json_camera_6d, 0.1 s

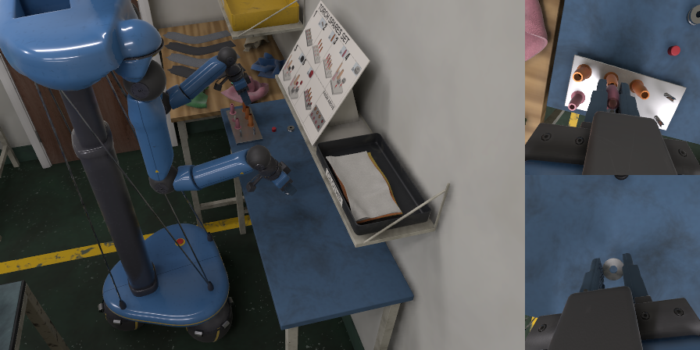R 90 44 1600, 46 44 77, 55 54 -63, 29. L -67 -313 1962, 30 63 71, 34 63 -70, 18. Base. Camera 1196, -4 -74 -68
{"right": {"position": [0.090, 0.044, 1.600], "rotation": [0.698, -0.716, -0.006, 0.552, 0.543, -0.632], "gripper": 0.029}, "left": {"position": [-0.067, -0.313, 1.962], "rotation": [0.892, -0.452, 0.024, 0.337, 0.629, -0.701], "gripper": 0.018}, "base": [0.000, 0.000, 0.000]}

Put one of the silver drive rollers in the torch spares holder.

{"right": {"position": [0.070, 0.020, 1.627], "rotation": [0.653, -0.756, 0.034, 0.623, 0.512, -0.591], "gripper": 0.024}, "left": {"position": [-0.081, -0.309, 1.960], "rotation": [0.895, -0.446, 0.018, 0.329, 0.631, -0.703], "gripper": 0.013}, "base": [0.000, 0.000, 0.000]}
